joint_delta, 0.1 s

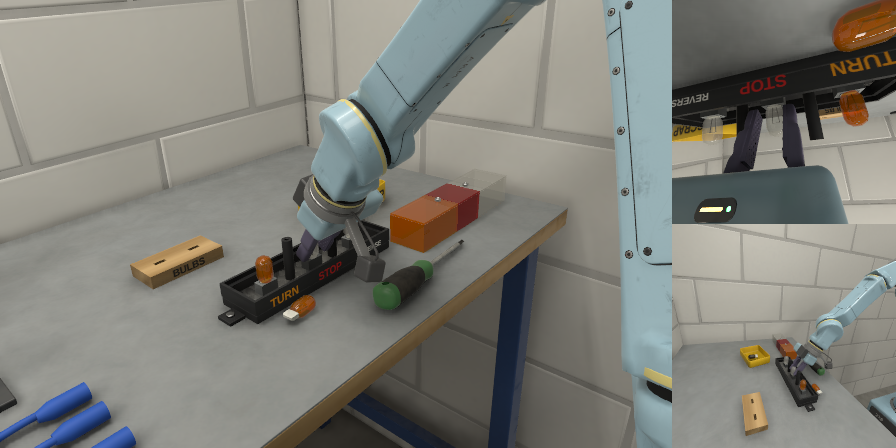R joints 59 24 42 120 -24 14 -7, 534 -180 42, 53 -1 -85, 1 100 0, 26. Torso joints 344. Camera 87 220 352, 64 -65 -42, -73 -69 -5

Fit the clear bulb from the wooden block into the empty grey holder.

R509494513495503515493500
